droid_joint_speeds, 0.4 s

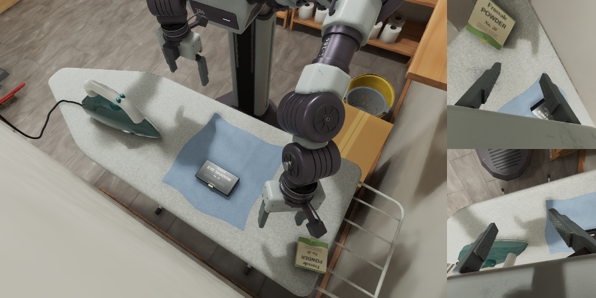R joints 136 -3 -107 109 -55 37 -152, 370 72 1011, 0 0 -100, 0 100 0, 104. L joints -45 139 12 78 -36 32 -14, 598 483 945, 27 -1 -96, 59 -79 17, 77. Torso joints 634. Camera 755 497 1567, -35 -32 -88, -53 84 -9

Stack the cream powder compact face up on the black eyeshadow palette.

[0.00, 0.01, 0.00, 0.00, 0.00, 0.00, 0.00, 0.00, -0.01, -0.07, -0.34, -0.26, 0.39, -0.09, -0.93, 0.26, 0.000]
